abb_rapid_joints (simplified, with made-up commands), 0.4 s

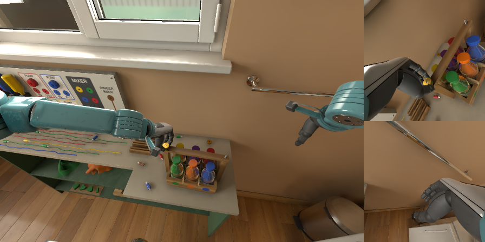R joints 102 64 -98 122 56 -92 97, 468 -335 291, 0 0 -100, 77 -64 0, 40, tips 15 20 124, 21 74 126, 4 74 125. L joints 92 47 -105 124 43 -59 68, 441 125 198, 1 0 -100, -91 42 0, 15, tips 21 -31 124, 23 -65 126, 4 -58 124. Torso joints 380. Base. Camera 127 12 641, 72 10 -69, 14 -99 0
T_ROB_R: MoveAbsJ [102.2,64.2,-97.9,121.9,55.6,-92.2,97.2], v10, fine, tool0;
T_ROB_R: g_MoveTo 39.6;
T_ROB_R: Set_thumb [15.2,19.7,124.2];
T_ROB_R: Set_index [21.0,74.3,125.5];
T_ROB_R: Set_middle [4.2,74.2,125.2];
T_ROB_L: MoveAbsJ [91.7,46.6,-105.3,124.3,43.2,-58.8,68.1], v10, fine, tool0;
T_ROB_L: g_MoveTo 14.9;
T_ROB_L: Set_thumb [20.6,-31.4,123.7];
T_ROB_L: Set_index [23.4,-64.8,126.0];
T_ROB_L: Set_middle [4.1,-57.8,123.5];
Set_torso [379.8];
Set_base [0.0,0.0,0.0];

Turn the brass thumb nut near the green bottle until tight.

T_ROB_R: MoveAbsJ [102.2,64.1,-97.9,121.9,55.6,-92.2,97.2], v10, fine, tool0;
T_ROB_R: g_MoveTo 40.0;
T_ROB_R: Set_thumb [15.3,19.2,124.2];
T_ROB_R: Set_index [20.9,74.7,125.5];
T_ROB_R: Set_middle [4.2,74.6,125.2];
T_ROB_L: MoveAbsJ [91.7,46.5,-105.3,124.3,43.3,-58.6,68.1], v10, fine, tool0;
T_ROB_L: g_MoveTo 0.2;
T_ROB_L: Set_thumb [14.6,-61.1,110.7];
T_ROB_L: Set_index [20.1,-40.5,116.1];
T_ROB_L: Set_middle [4.8,-54.8,122.0];
